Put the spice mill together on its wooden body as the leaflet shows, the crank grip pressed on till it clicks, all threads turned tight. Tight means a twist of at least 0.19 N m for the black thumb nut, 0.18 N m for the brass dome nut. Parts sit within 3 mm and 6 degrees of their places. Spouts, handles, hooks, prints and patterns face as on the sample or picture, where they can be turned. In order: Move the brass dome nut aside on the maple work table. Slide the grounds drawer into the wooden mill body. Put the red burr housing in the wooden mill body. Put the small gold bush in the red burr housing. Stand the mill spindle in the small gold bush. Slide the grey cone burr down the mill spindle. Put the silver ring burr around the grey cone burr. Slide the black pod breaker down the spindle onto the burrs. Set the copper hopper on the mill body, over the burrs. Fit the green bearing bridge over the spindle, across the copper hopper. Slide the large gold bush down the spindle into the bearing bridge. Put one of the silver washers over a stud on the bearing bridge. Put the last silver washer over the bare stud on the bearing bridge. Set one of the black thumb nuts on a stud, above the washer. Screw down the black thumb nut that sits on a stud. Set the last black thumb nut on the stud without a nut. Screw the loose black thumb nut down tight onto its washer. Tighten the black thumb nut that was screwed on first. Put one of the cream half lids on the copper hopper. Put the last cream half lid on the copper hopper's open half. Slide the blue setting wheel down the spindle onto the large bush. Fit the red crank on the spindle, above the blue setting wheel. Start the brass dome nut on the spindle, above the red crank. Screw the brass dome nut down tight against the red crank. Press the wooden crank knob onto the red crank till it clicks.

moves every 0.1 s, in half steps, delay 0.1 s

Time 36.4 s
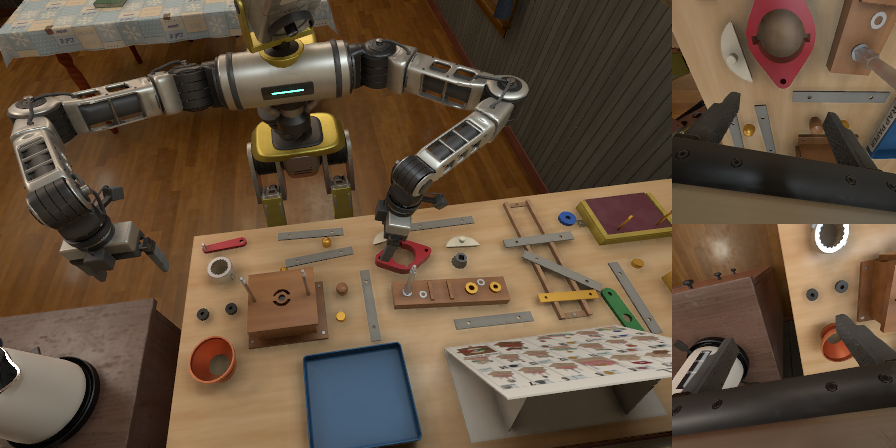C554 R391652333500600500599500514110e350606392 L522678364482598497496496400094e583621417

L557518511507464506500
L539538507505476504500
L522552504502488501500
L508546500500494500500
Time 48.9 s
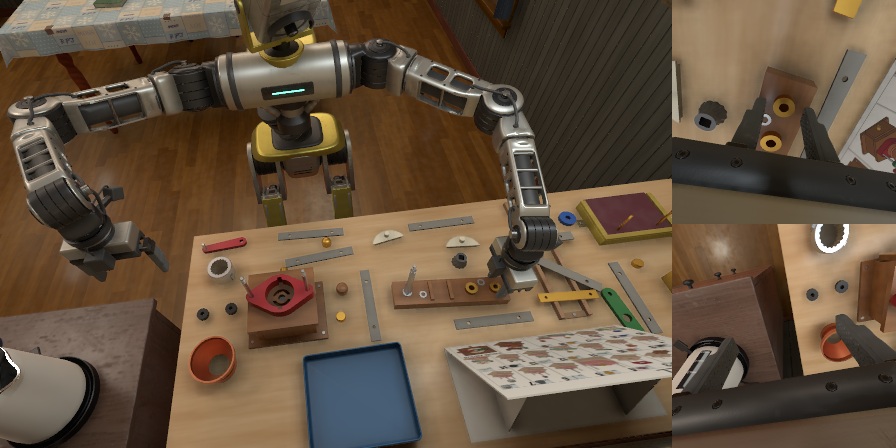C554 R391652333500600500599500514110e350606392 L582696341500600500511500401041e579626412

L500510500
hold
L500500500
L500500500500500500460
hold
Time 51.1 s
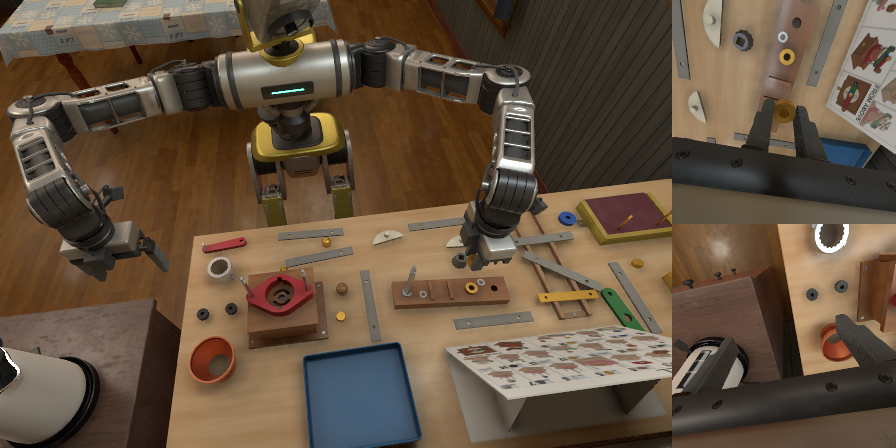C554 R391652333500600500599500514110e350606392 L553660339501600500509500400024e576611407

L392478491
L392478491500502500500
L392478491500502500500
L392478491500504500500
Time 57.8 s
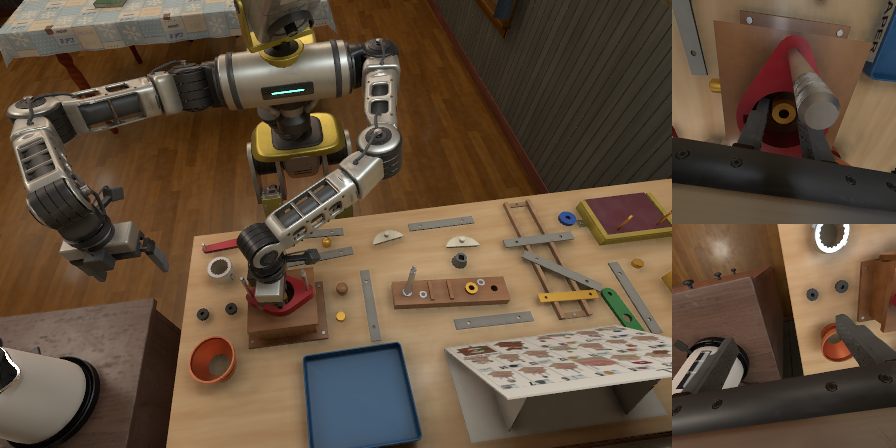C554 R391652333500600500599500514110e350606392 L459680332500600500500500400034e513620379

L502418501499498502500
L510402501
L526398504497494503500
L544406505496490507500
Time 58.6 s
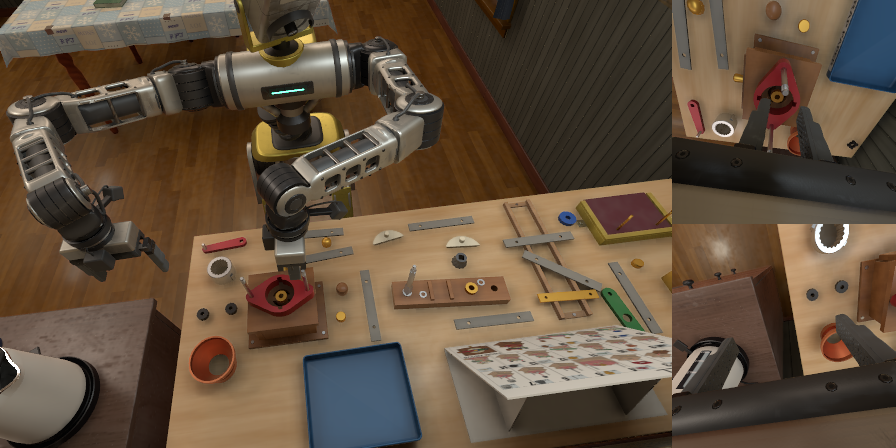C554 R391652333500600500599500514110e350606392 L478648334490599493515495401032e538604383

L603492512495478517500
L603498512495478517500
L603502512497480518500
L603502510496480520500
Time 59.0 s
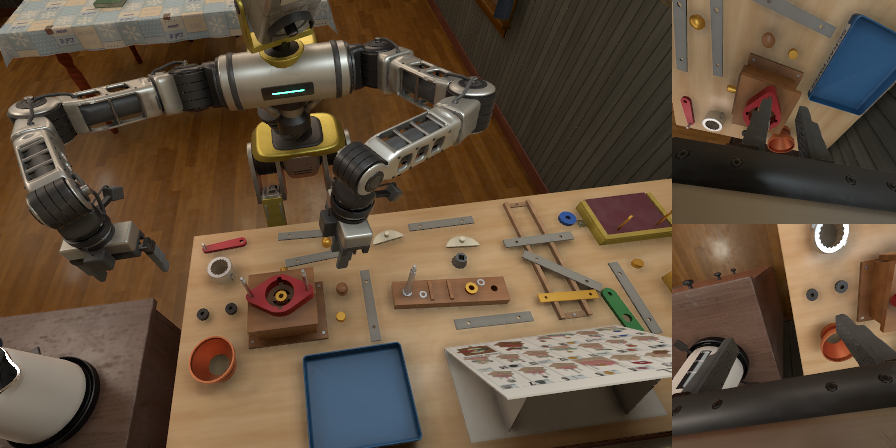C554 R391652333500600500599500514110e350607392 L500647336478597487531494405029e561607394

L603502510496478520500
L603504512499478518500
L599512510499480518500
L589522510499484516500
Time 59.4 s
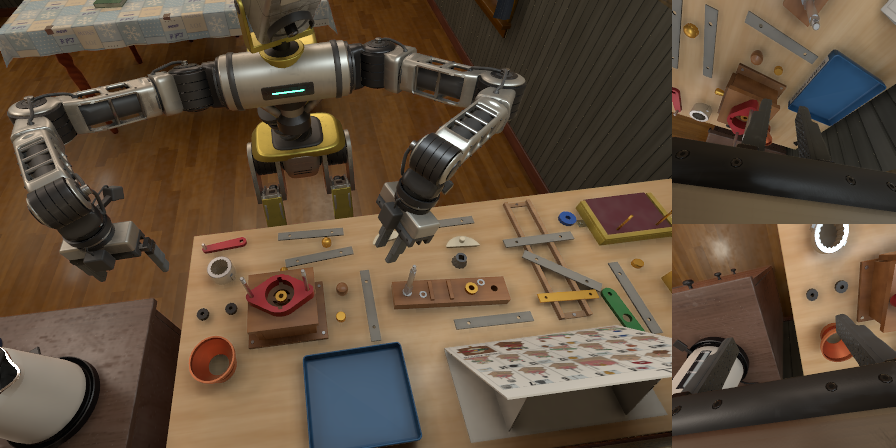C554 R391652333500600500599500514110e350607392 L519647338469593481545497411029e577613409

L557538506499490510500
L525550501499496504500
L504546499
L500530500
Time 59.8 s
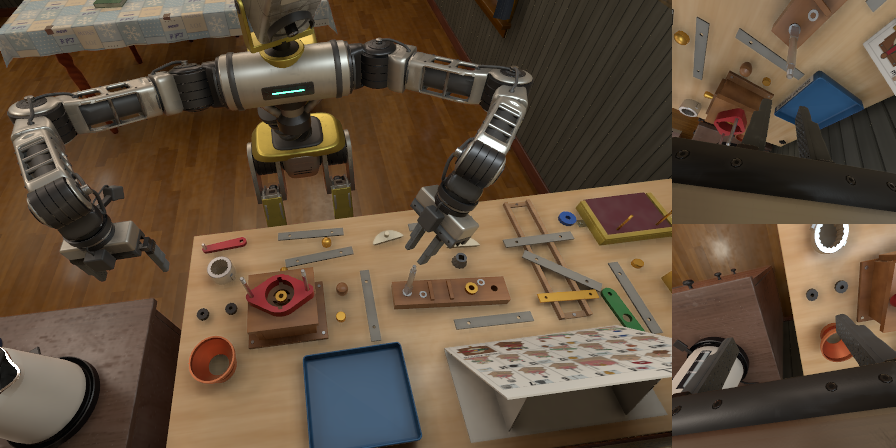C554 R391652333500600500599500514110e350607392 L529656339464591478550500414029e582618415

L500514500
hold
hold
hold
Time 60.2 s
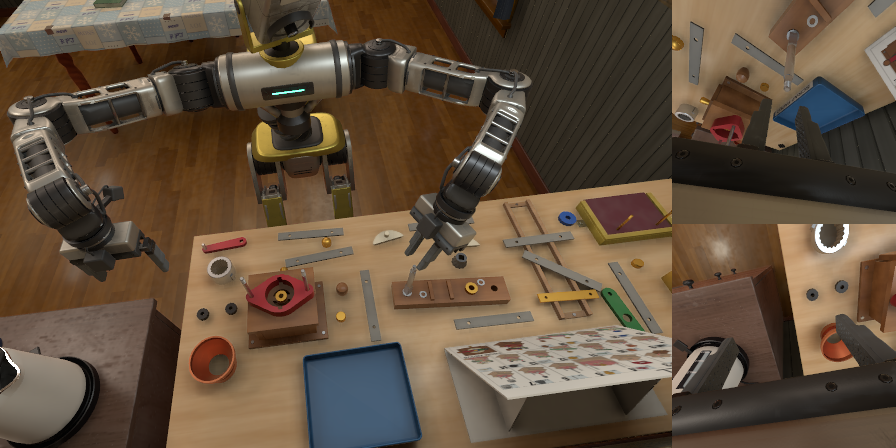C554 R391652333500600500599500514110e350607392 L529658339464591478550499414029e582618415

L500518500502492501500
L501540498502484501500
L500560500500488500500
L500566500
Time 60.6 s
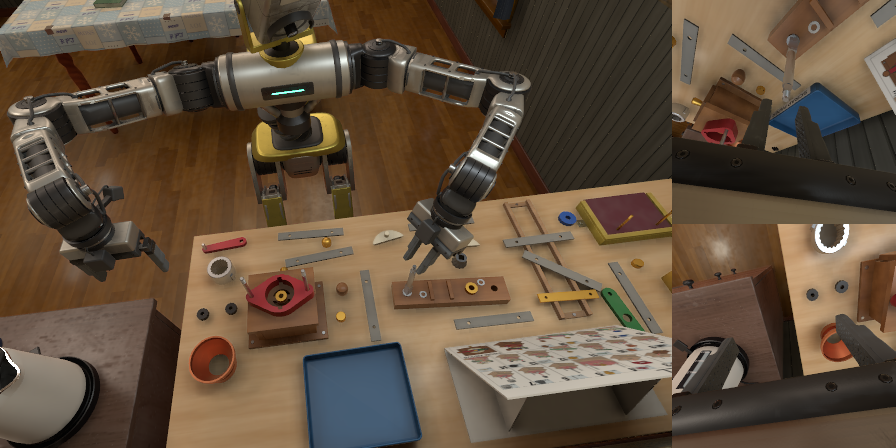C554 R391652333500600500599500514110e350607392 L529666339465591476556500417029e582621416

L500564500
L500556500
L500542500e500506500
L500528500
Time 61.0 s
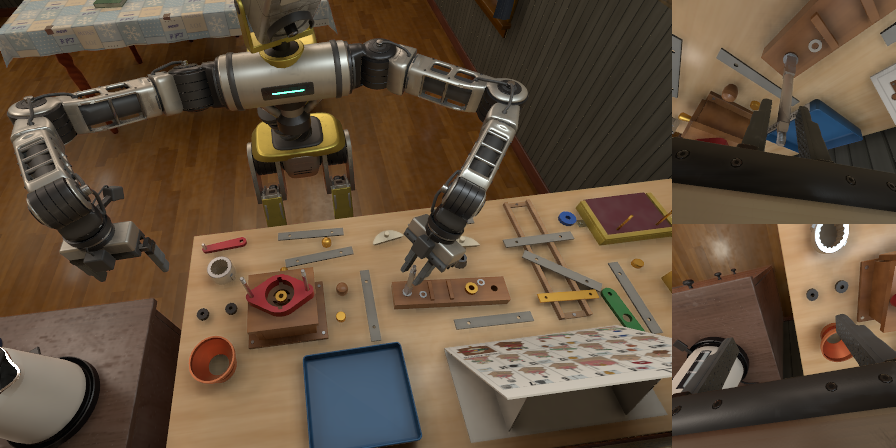C554 R391652333500600500599500514110e350607392 L529678339465591476556500417029e582624416

L500512500
hold
hold
L500500500500498500472
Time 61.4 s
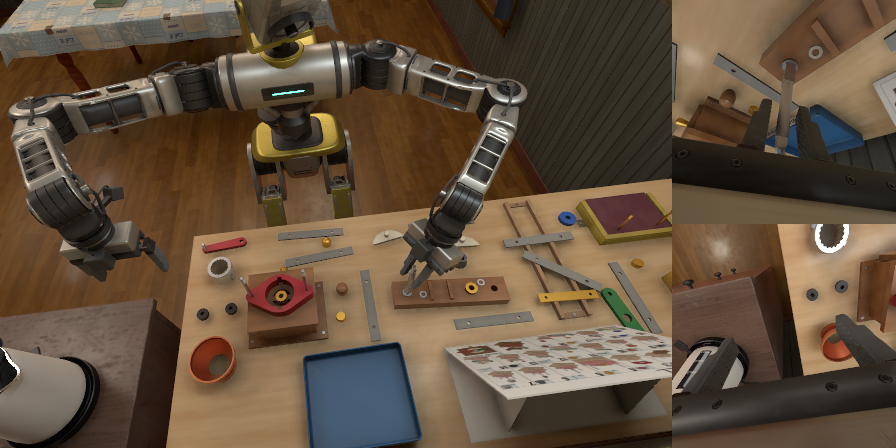C554 R391652333500600500599500514110e350607392 L529679339465591476556500417029e582624416

hold
L500500500500500500500
hold
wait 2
L500484500
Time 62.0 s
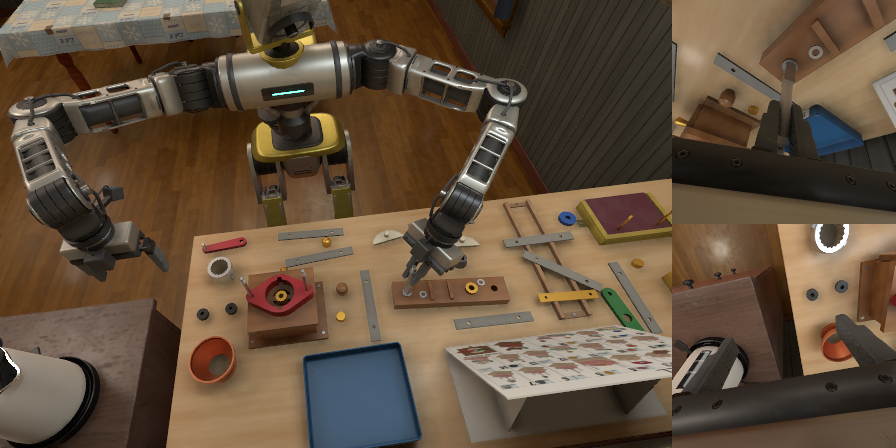C554 R391652333500600500599500514110e350607392 L529679339465591476557500418012e582625416

L500468500
L500456500
L498454499
L489442488500502500500
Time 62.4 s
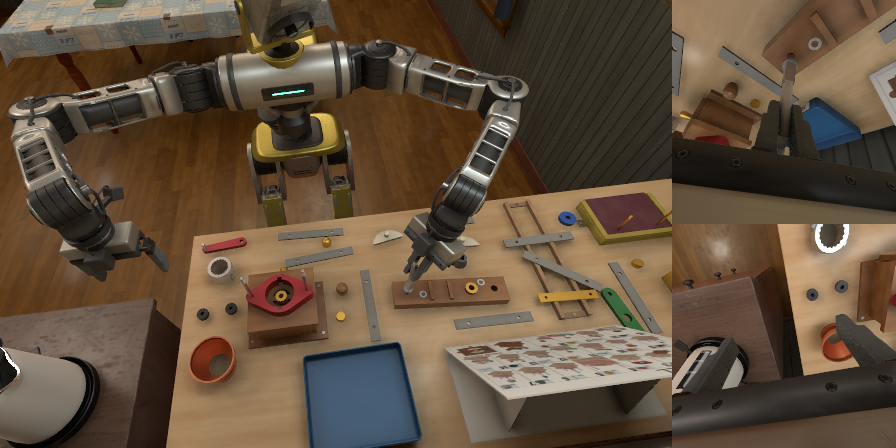C554 R391652333500600500599500514110e350607392 L529671339465591476557500418012e582622416

L474434474500506500500
L454446451500510500500
L436462433500512500500
L428474427500512500500
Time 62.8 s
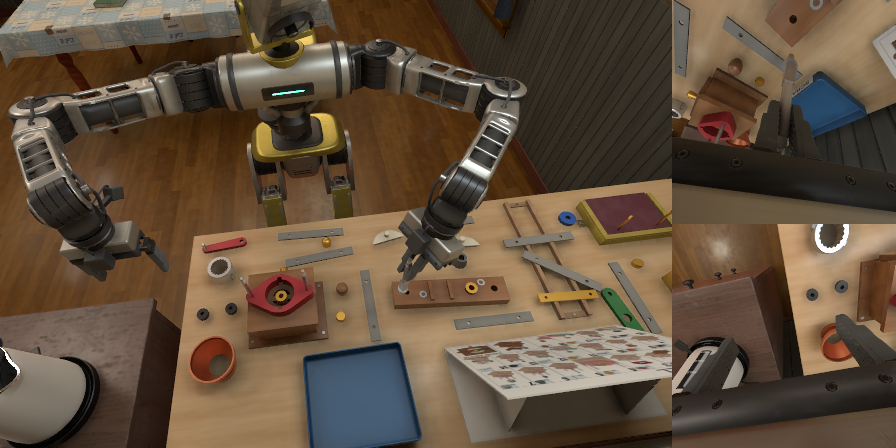C554 R391652333500600500599500514110e350607392 L521660330464591479551500414012e574618404

L425476428500514500500
L420474433498514499500
L414472444498516499500
L407470462498516499500
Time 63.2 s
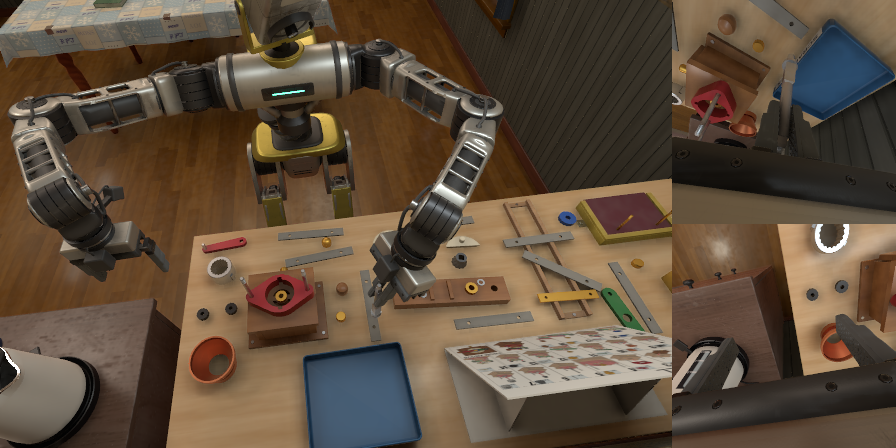C554 R391652333500600500599500514110e350607392 L501654315462591484540500408012e556615389

L401470483498516499500
L400470506498516499500
L402472527500516500500
L406474543499516502500
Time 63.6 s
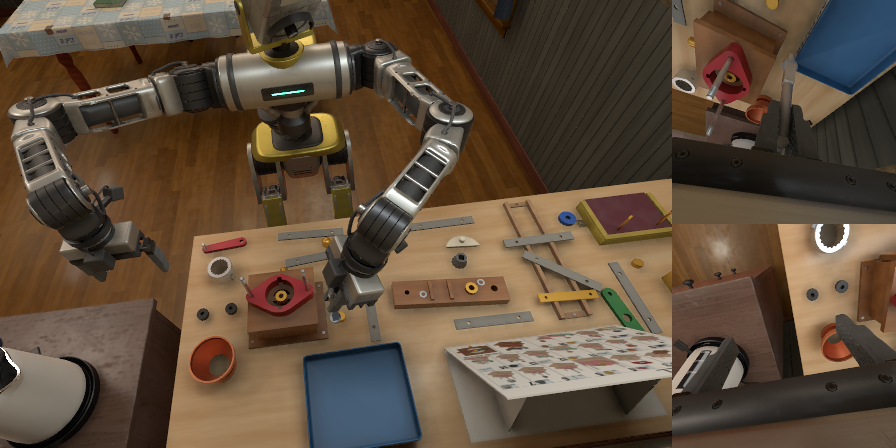C554 R391652333500600500599500514110e350607392 L480649317461591488529500404012e542612383

L409474553499514502500
L412476557499514502500
L415482556499514502500
L433506545500510500500
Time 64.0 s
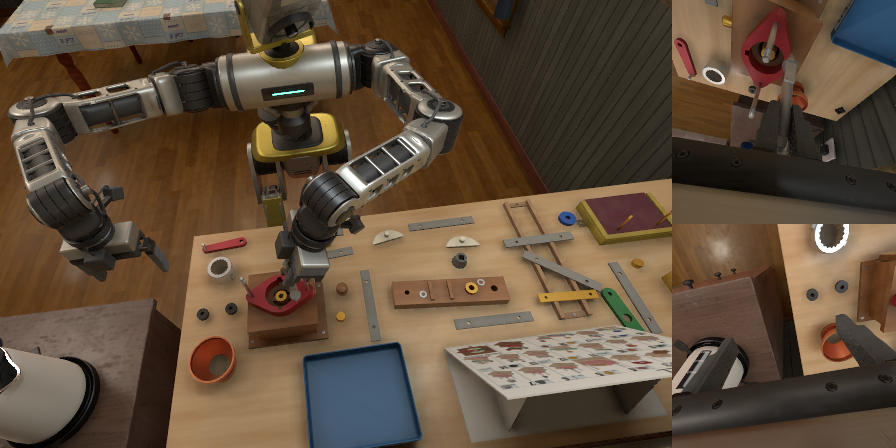C554 R391652333500600500599500514110e350607392 L463645327459591491520499402012e537609382

L456530531502508501500
L479540515
L494534505
L500526500
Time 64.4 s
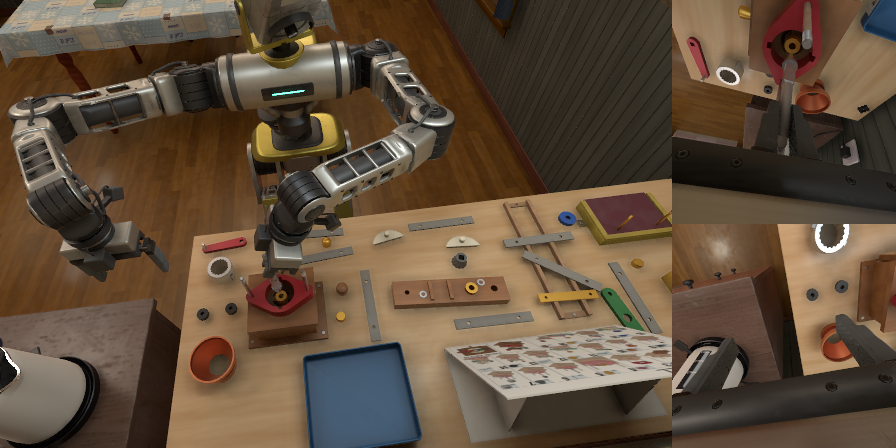C554 R391652333500600500599500514110e350607392 L457652331458591493517500401012e535612381

L502516501
L502508501
hold
hold
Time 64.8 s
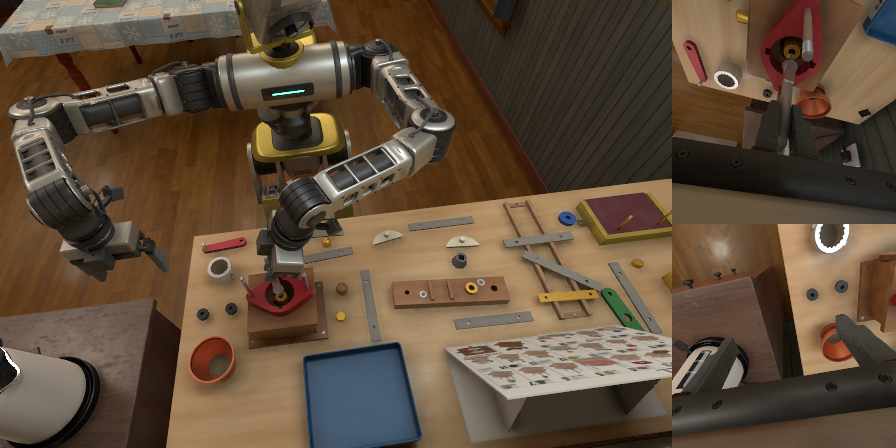C554 R391652333500600500599500514110e350607392 L457654331458591493517500401012e535614381

hold
L500502500500498500500
L501506498500496500500
L500512500
L500514500
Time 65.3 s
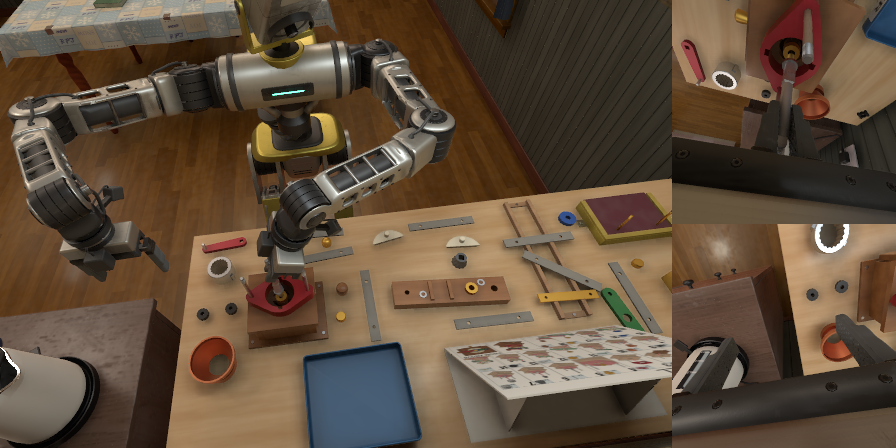C554 R391652333500600500599500514110e350607392 L457655331458591492518500402012e536614381

L500514500
L502512501
hold
hold
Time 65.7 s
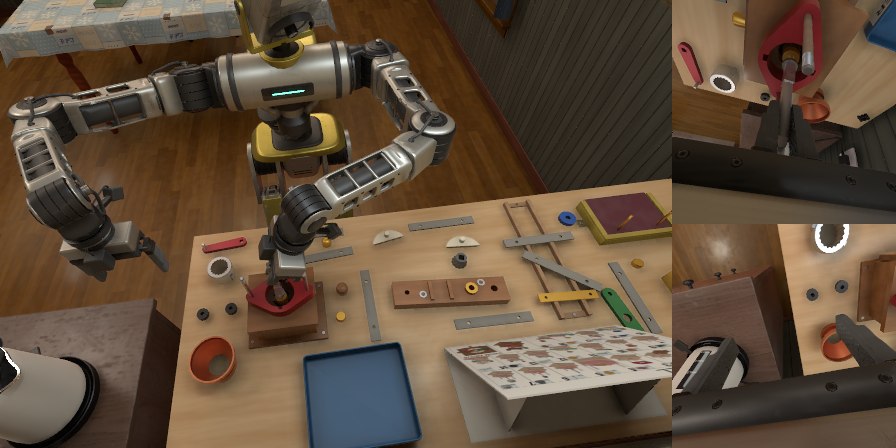C554 R391652333500600500599500514110e350607392 L458658331458591492518500402012e536615381

hold
L500504500
L500510500
L500512500
L500512500
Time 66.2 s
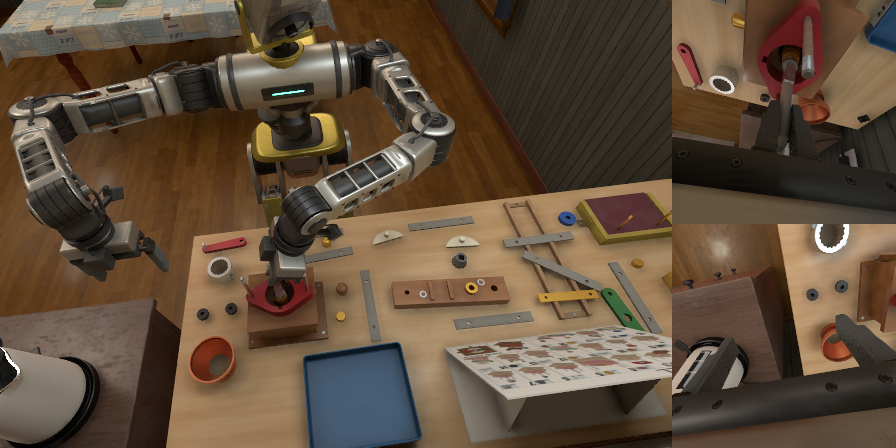C554 R391652333500600500599500514110e350607392 L458659331458591492518500402012e536616381

L500510500
L500510500
hold
hold
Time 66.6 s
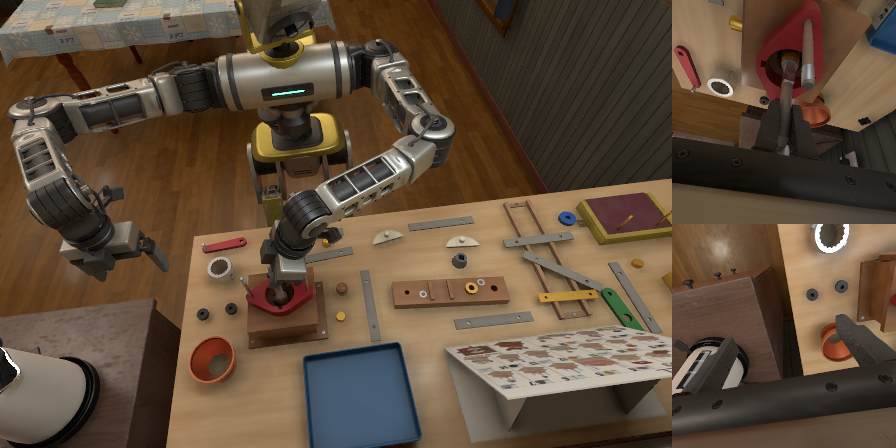C554 R391652333500600500599500514110e350607392 L457661331458591492518500402012e536617381

L500504500500500500513
hold
hold
hold
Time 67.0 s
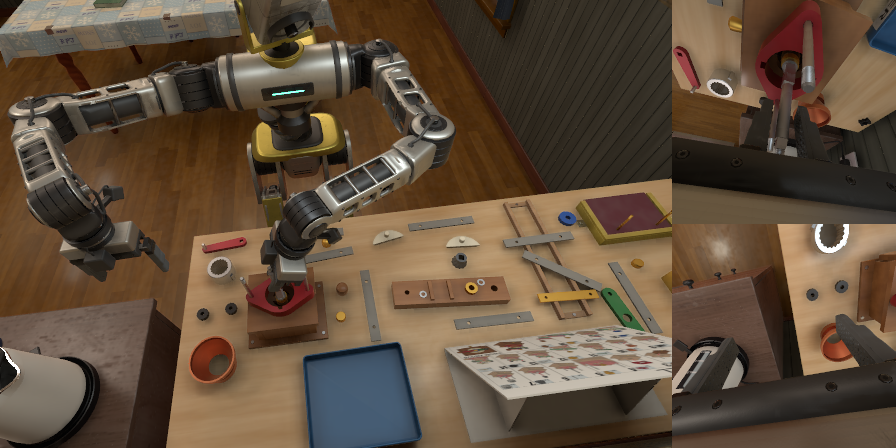C554 R391652333500600500599500514110e350607392 L457662331458591492518500402025e536617381

L500494500
L500472500
L500444500
L502416501
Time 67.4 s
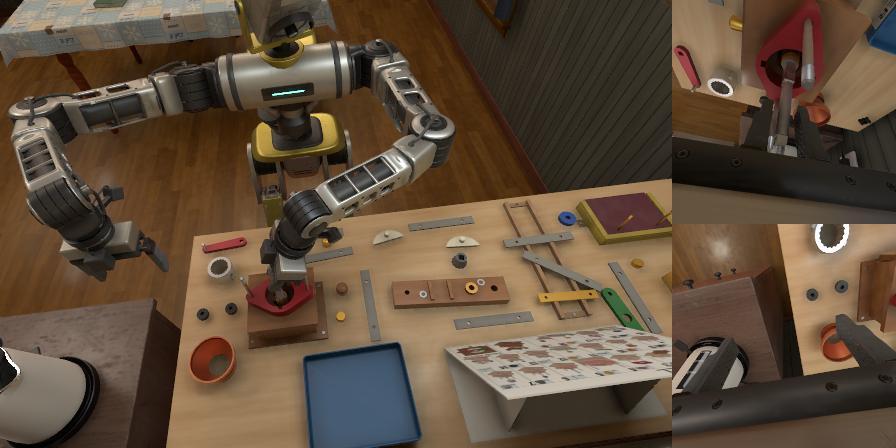C554 R391652333500600500599500514110e350607392 L458658331458591492518500402025e536615381

L508404502501500498500
L538426511500500492500
L573464521501502484500
L598504527502502478500
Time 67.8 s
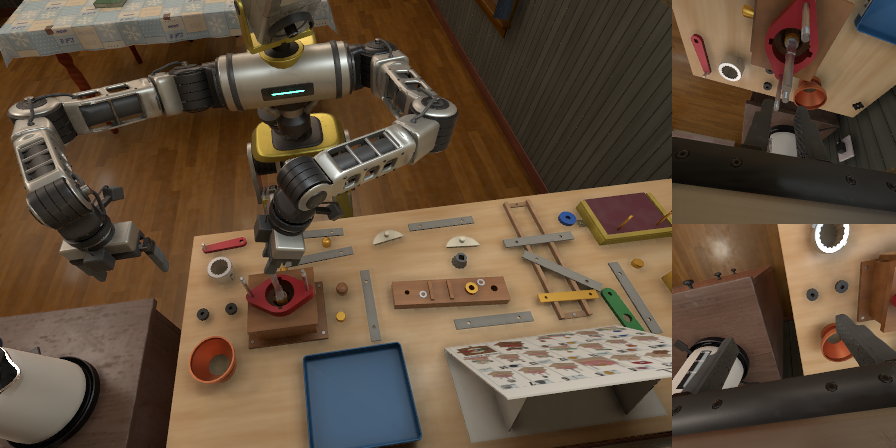C554 R391652333500600500599500514110e350607392 L463642333462592492518499402025e539606383

L604528529503504476518
L606538531503504476500
L606540531503504476500
L608538530503502476500
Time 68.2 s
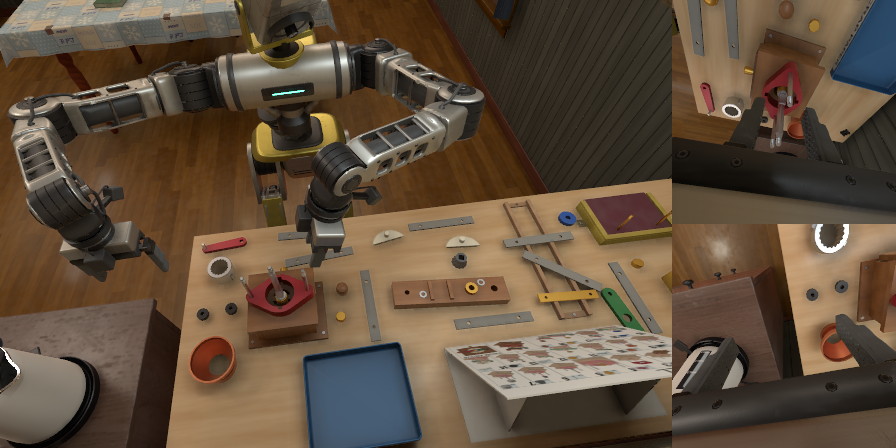C554 R391652333500600500599500514110e350607392 L485647339478597494516498401043e553606389

L606538529503502476500
L606538529504504474500
L606538531504504474500
L606536531503502476500e549502539
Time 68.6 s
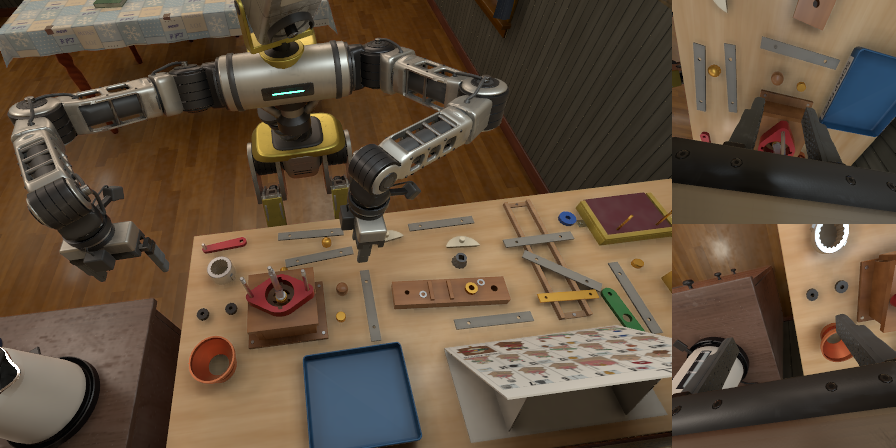C554 R391652333500600500599500514110e350607392 L508655345496600496513497401043e565608397

L606536529505502476500e546502541
L606536529505504476500
L606536529505504476500
L606534529503502476500
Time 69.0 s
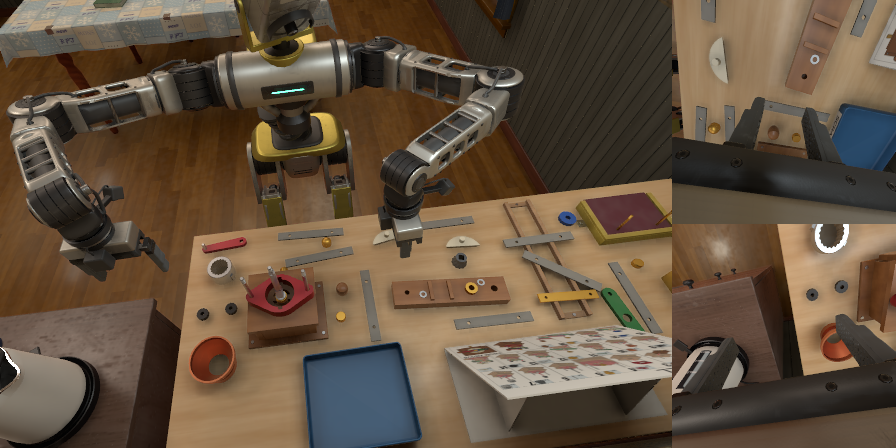C554 R391652333500600500599500514110e350606392 L533664353515599499510498401043e574609406

L606536531504502474500
L606536531504502474500
L604536529505502476500
L598540527504502478500
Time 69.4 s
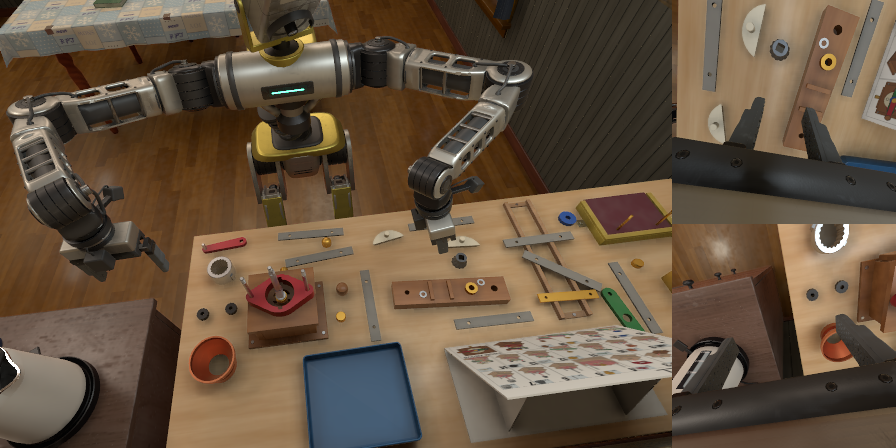C554 R391652333500600500599500514110e350606392 L556672359533595502508499400043e581613415

L586548525504502480500e521512535
L556554516502502486500
L523556507
L504546501
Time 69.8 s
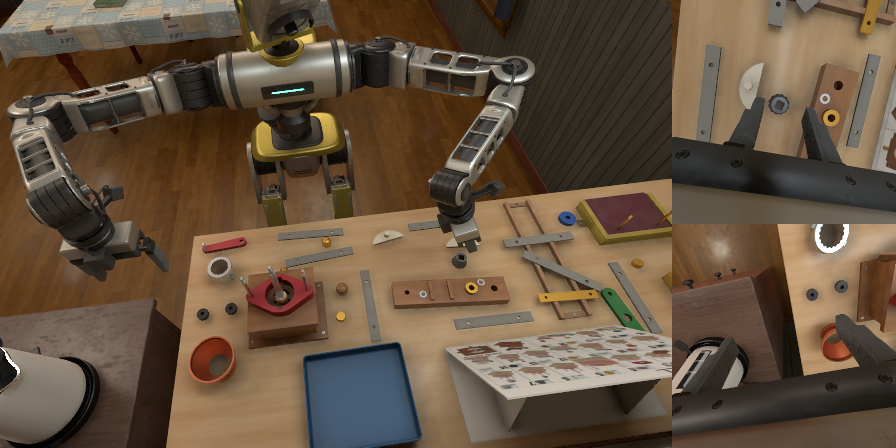C554 R391652333500600500599500514110e350606392 L568681363542591503507500400043e584616420

L500530500
L500514500
hold
L498500499
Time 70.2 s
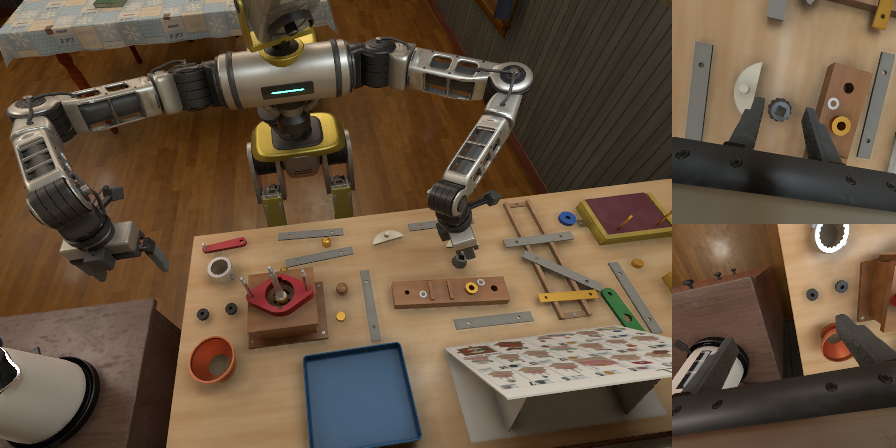C554 R391652333500600500599500514110e350606392 L568687363542591503507500400043e584618419

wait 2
L500500500
L500512500
L502534501500496500500
L502548499
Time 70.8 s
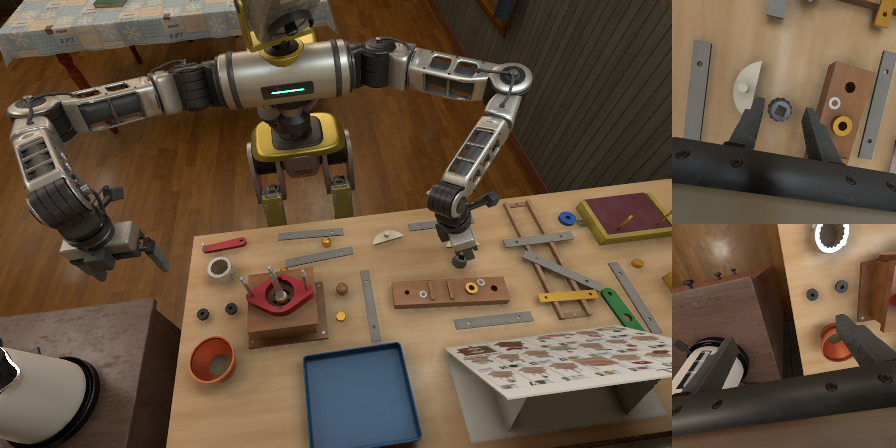C554 R391652333500600500599500514110e350606392 L568690363542591503508500400043e584619418

L501548498
L498538499500498500500
L500528500
L500516500
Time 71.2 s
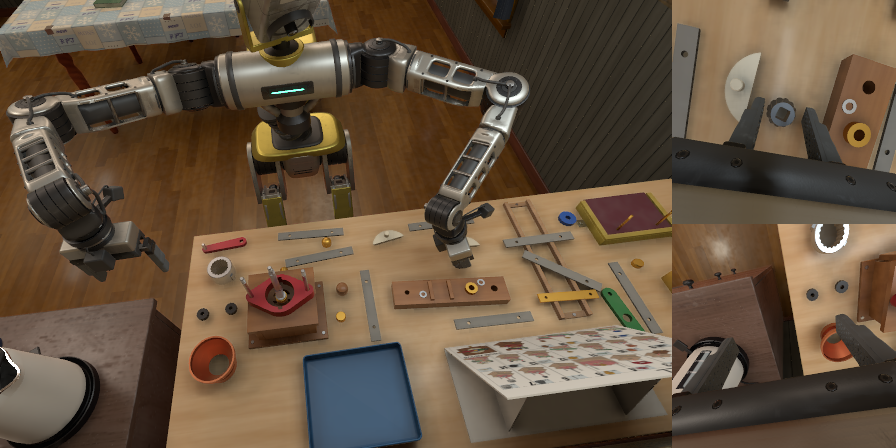C554 R391652333500600500599500514110e350606392 L569699363542591504510500400043e583622416

L500506500
hold
L500500500500502500460
L500500500500500500460
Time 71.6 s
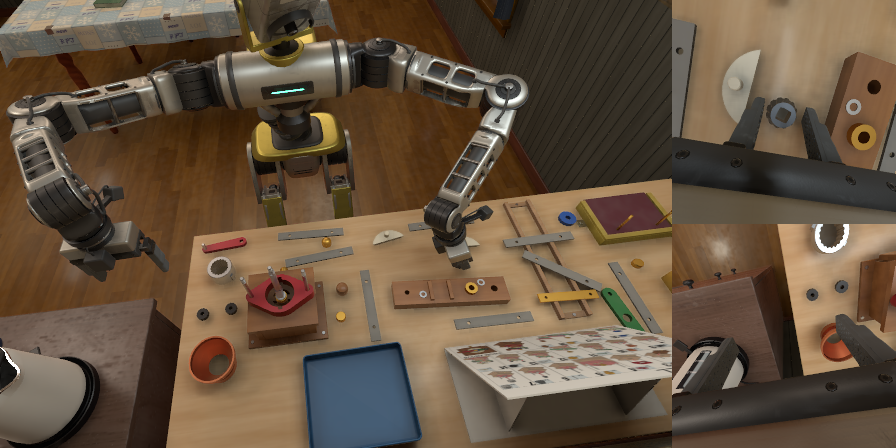C554 R391652333500600500599500514110e350606392 L568699363542591504509500400026e582623416

L500500500500500500474
hold
L500500500
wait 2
L500474500
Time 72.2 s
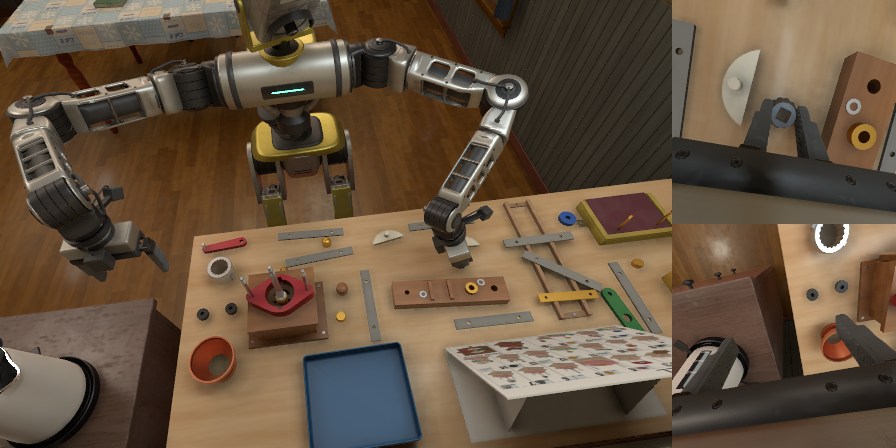C554 R391652333500600500599500514110e350606392 L568699363542591504509500400026e582623416

Re500502500 L498444499e504474507
L487418496500504500500e505464510
L473408492501508502500e499466502
L450410485501516504500e489466486
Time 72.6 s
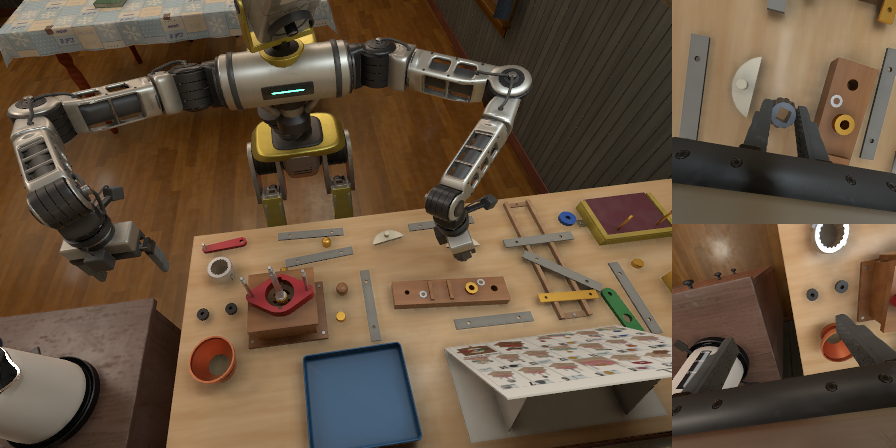C554 R391652333500600500599500514110e350606392 L565682361541591502505500400026e583616418

L431422480503524505500
L416436475503528505500
L408448473503530505500
L404454472500532506500
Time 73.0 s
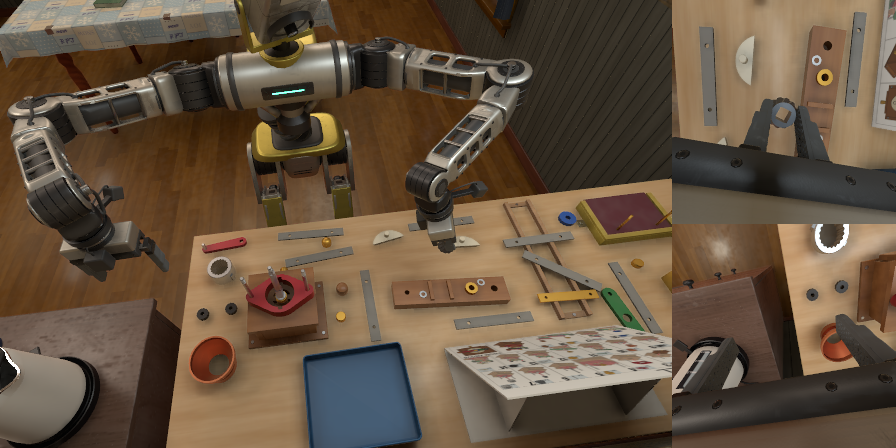C554 R391652333500600500599500514110e350607392 L546669356537593496484502401026e578611410

L403456469500534506500
L404456472501534504500e453472453
L404456472499534504500e447470453
L402456471499534504500e446472457
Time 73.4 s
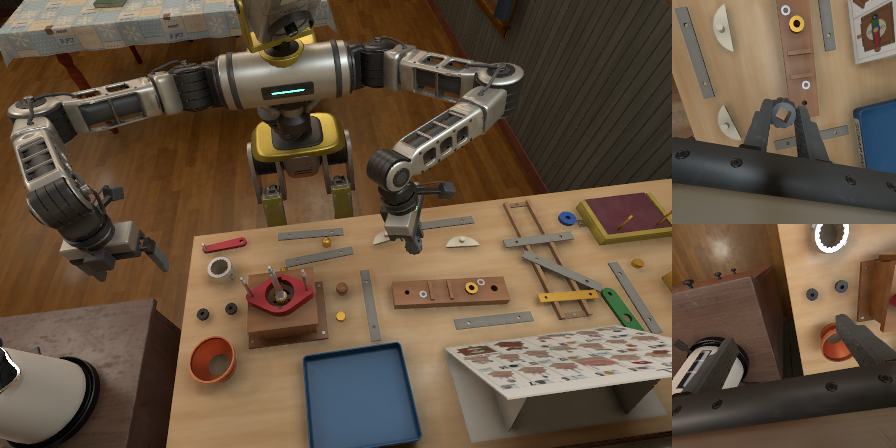C554 R391652333500600500599500514110e350606392 L528660351533594488462501407026e568605400

L404458472499532504500
L405454470498532501500
L404454472498534501500
L402456471498534499500
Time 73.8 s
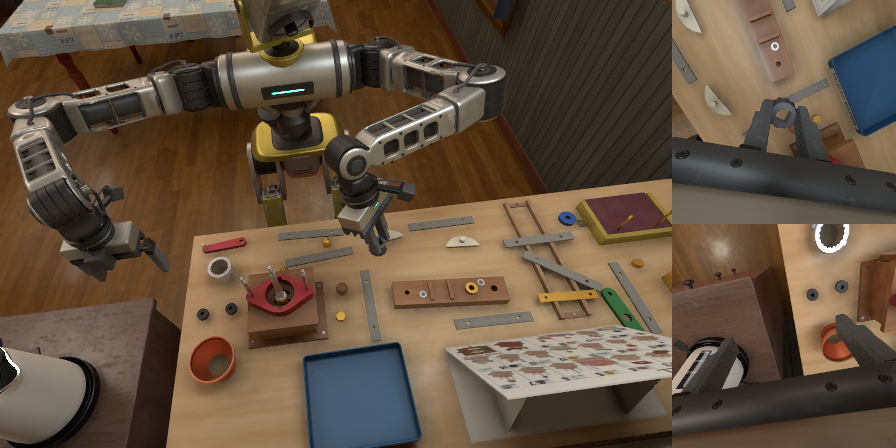C554 R391652333500600500599500514110e350606392 L505650344527594479438500421026e555600392

L402456471496534499500
L404456472496534499500
L404454472496532499500
L404454472496532499500
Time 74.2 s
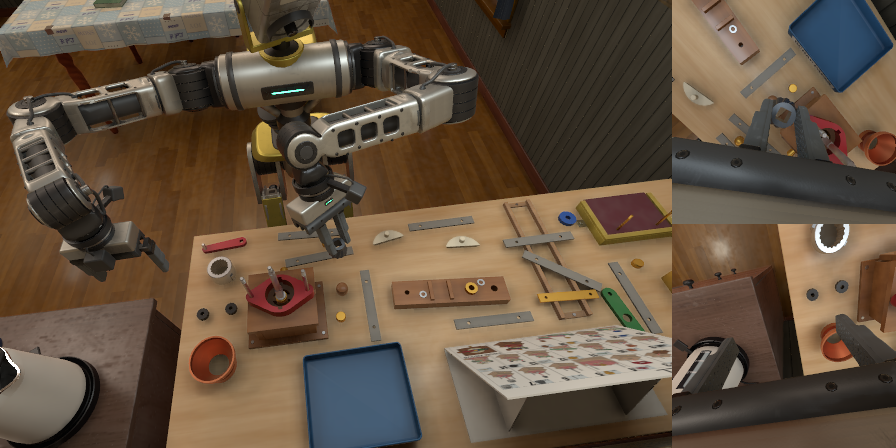C554 R391652333500600500599500514110e350606392 L484640338522593471421499438026e539596386

L402454471494534498500
L404456472493534496500
L408462473493532496500
L423488477495524496500
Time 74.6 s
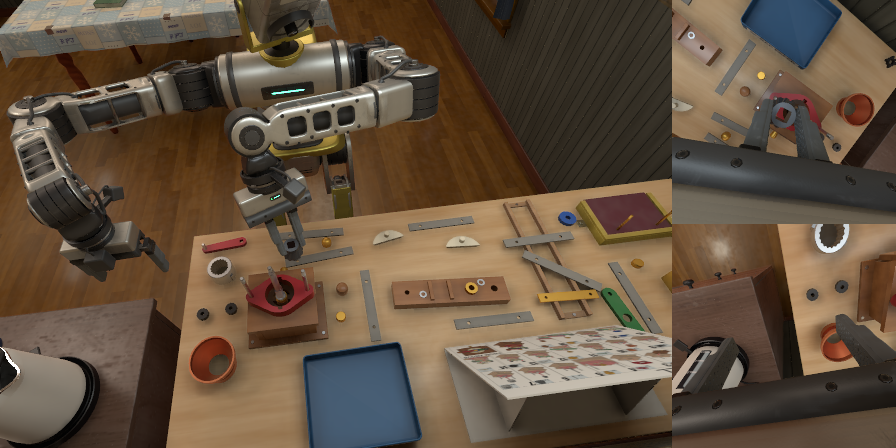C554 R391652333500600500599500514110e350606392 L464632332517591463409500459026e521592384

L446516484497518497500
L474532490498510499500
L492534498
L500526500
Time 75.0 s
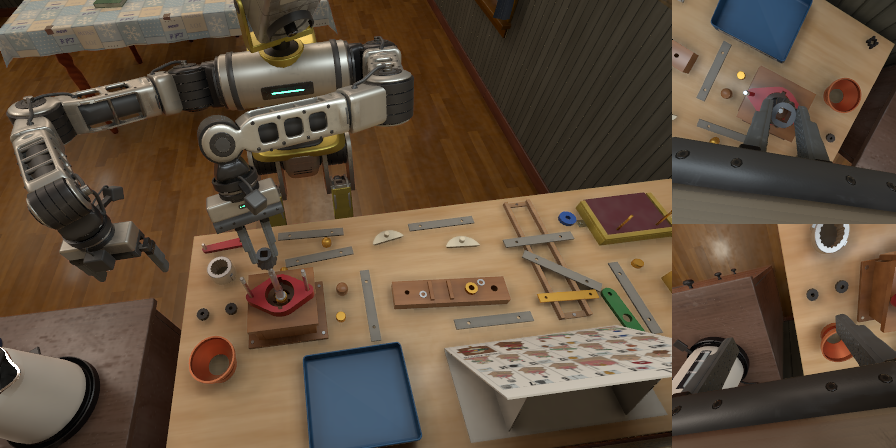C554 R391652333500600500599500514110e350606392 L459638330515591461407500464026e516595383

L502518501
hold
hold
hold
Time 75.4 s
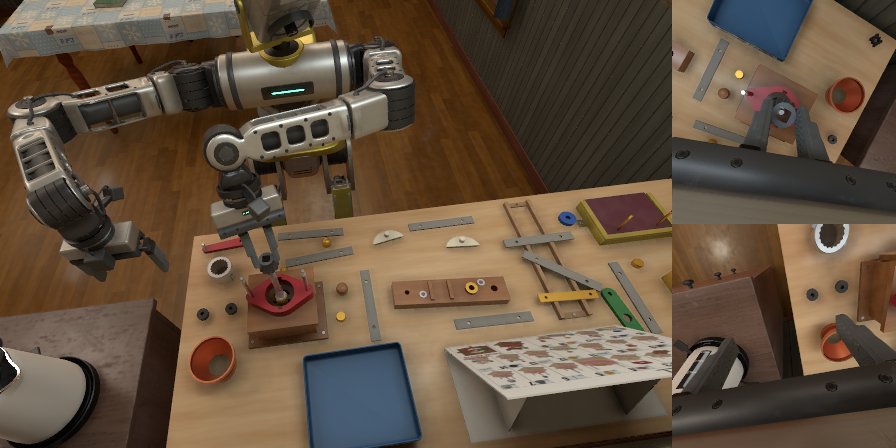C554 R391652333500600500599500514110e350606392 L459640330515591461407500464026e516596383

L498502499
L498508499500498500500
L498512501
L499514502
L500520500
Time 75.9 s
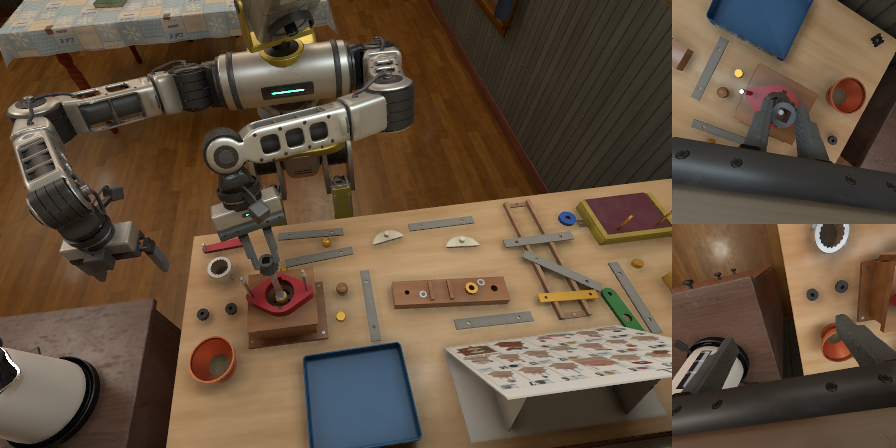C554 R391652333500600500599500514110e350606392 L459642331515591461407500463026e516597382

L502522499
L500522500
L499520502
L499516502
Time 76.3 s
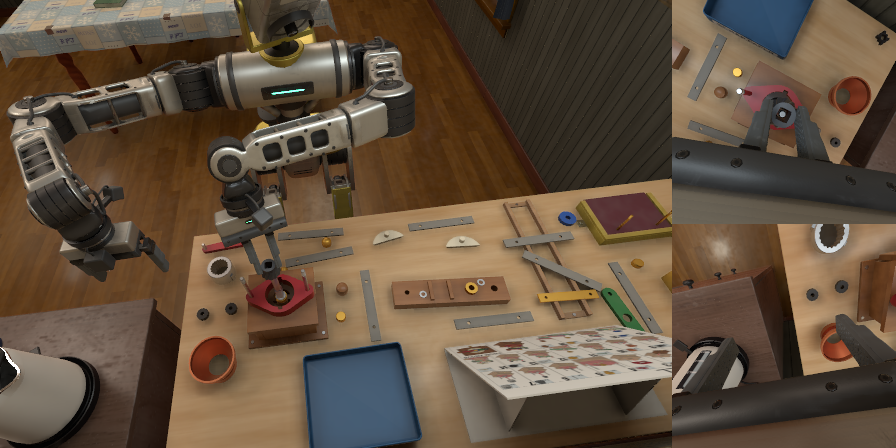C554 R391652333500600500599500514110e350606392 L459647331515591461407500463026e516599382

L500514500
hold
hold
hold
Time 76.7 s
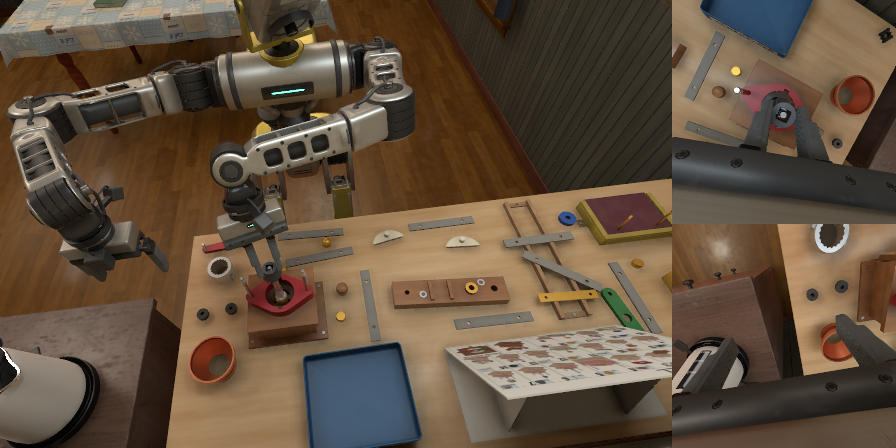C554 R391652333500600500599500514110e350606392 L459649331515591461407500463026e517600381

L500520500
L500540500
L500554500
L500554500
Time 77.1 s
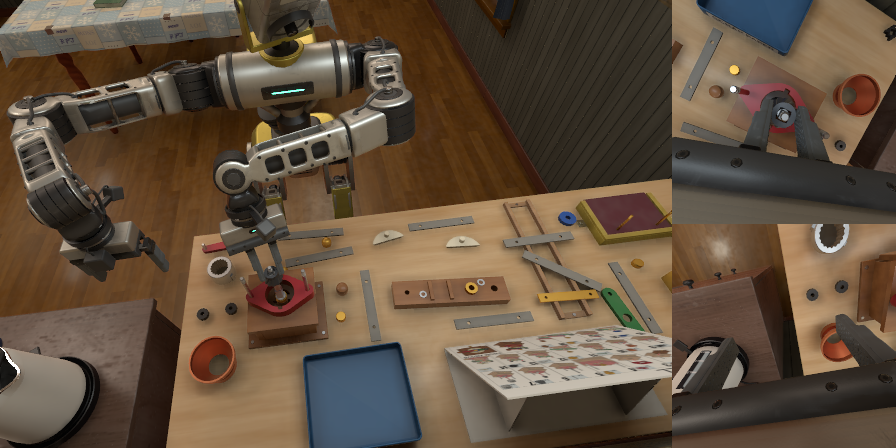C554 R391652333500600500599500514110e350606392 L459658331515591461407500463026e517603380

L502548501
L500538500
L500526500
L500518500
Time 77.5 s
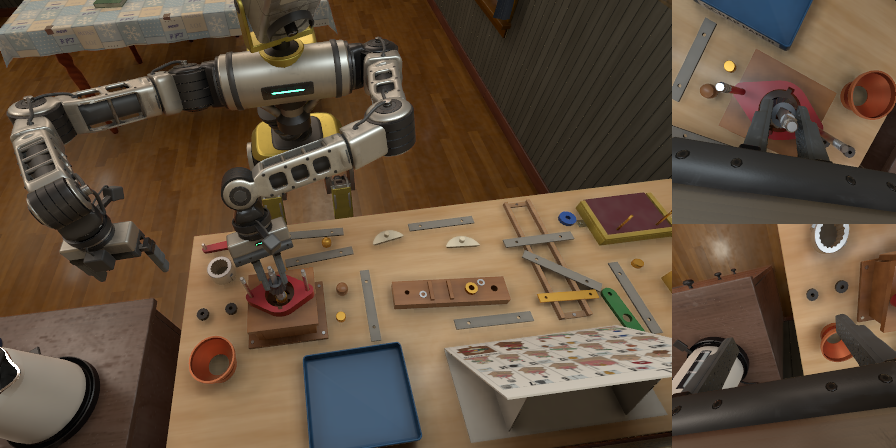C554 R391652333500600500599500514110e350606392 L459665330515591461407500463026e517608380

hold
L500502500
hold
hold
L499516502
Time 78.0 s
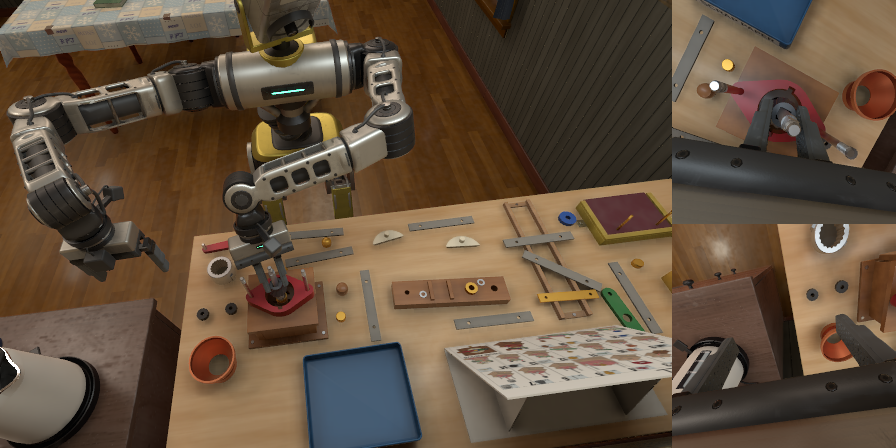C554 R391652333500600500599500514110e350606392 L459666330515591461407500463026e517608379

L499532502
L500536500
L500526500
L500518500
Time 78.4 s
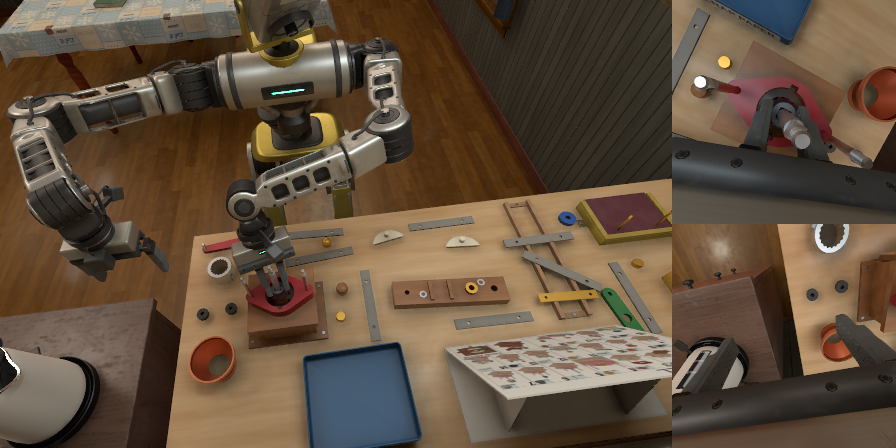C554 R391652333500600500599500514110e350606392 L459673331515591461407500463026e517611379

L500514500
L500508500
hold
hold
L500504500500500500513
